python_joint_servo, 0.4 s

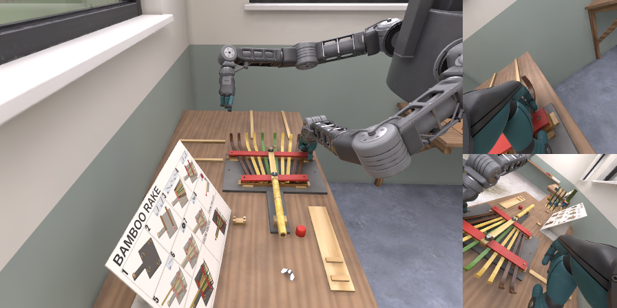R joints 68 20 -52 46 89 -84 -73, 665 -152 180, 0 0 -100, 0 100 0, 25, tips 16 19 106, 16 75 108, 6 43 74, -10 40 66. L joints 62 30 -101 108 66 -38 -10, 336 -54 15, -2 -1 -100, 1 100 -1, 26, tips 16 -18 106, 16 -76 107, 7 -44 73, -10 -40 65. Torso joints 398. Base. Camera 621 937 650, 3 -84 -54, -100 -4 0
right.servo_j([1.187, 0.349, -0.905, 0.803, 1.562, -1.472, -1.268])
right.gripper.move(0.025)
right.move_thumb(0.016, 0.019, 0.106)
right.move_index(0.016, 0.075, 0.108)
right.move_middle(0.006, 0.043, 0.074)
right.move_ring(-0.010, 0.040, 0.066)
left.servo_j([1.079, 0.521, -1.762, 1.879, 1.149, -0.670, -0.175])
left.gripper.move(0.026)
left.move_thumb(0.016, -0.018, 0.106)
left.move_index(0.016, -0.076, 0.107)
left.move_middle(0.007, -0.044, 0.073)
left.move_ring(-0.010, -0.040, 0.065)
torso.move(0.398)
base.move(0.000, 0.000, 0.000)

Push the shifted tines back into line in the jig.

right.move_middle(0.006, 0.043, 0.075)
left.servo_j([1.103, 0.534, -1.744, 1.918, 1.161, -0.700, -0.156])
left.gripper.move(0.028)
left.move_thumb(0.016, -0.016, 0.108)
left.move_index(0.016, -0.078, 0.109)
left.move_middle(0.007, -0.044, 0.075)
